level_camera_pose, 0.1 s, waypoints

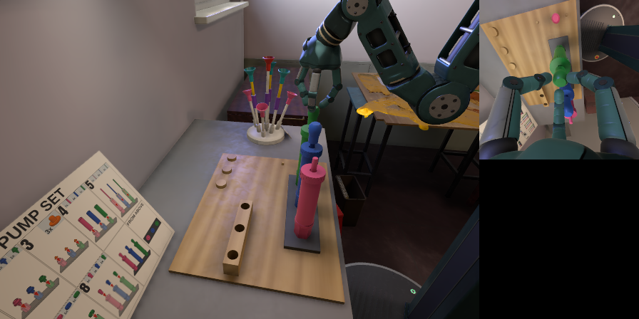R 185 258 626, -1 100 0, 61 0 -80, 28, tips 0 -22 151, 20 12 151, -19 11 152. Base. Camera 549, -1 56 83, 100 2 0
R546565406499600500561500420028t500500500i500500500m500500500 B500500500

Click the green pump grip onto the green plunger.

R544562411500600499561499420052t500488501i509505501m489506500
